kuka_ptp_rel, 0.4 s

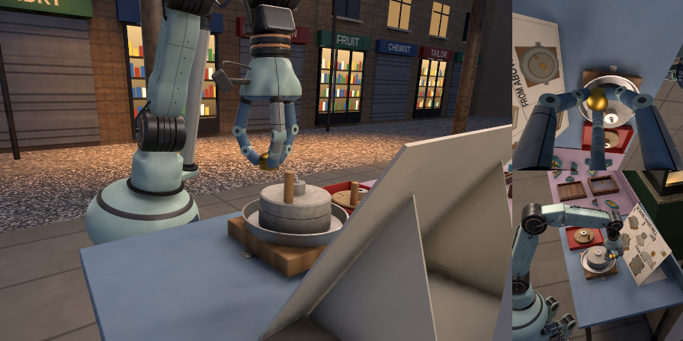R joints 33 11 89 7 71 -162, 403 -249 1016, 1 0 -100, -60 80 -1, 26, tips 0 -21 146, 18 10 146, -18 11 146. Torso joints 158. Base. Camera 593 -703 1118, -41 88 -24, 90 43 1

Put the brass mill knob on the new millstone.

PTP_REL {A1 -10.30, A2 -5.29, A3 6.89, A4 -2.10, A5 -2.66, A6 -3.17}
GRIP(11.2)
